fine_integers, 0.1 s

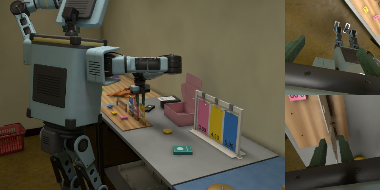R 339 -235 132, 1 -2 -100, 85 -53 2, 25. L 269 247 557, 0 0 -100, 0 -100 0, 110. Base. Camera -1227 -1265 747, 80 52 -28, 54 -84 0
33864,-23542,13199,27219,15186,9,2550,26948,24696,55739,31411,-2,28,11000,0,0,0

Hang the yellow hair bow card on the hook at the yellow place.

33832,-23597,12884,27216,15173,33,2550,26960,24693,55728,31411,-1,25,11000,-10,-4,-1
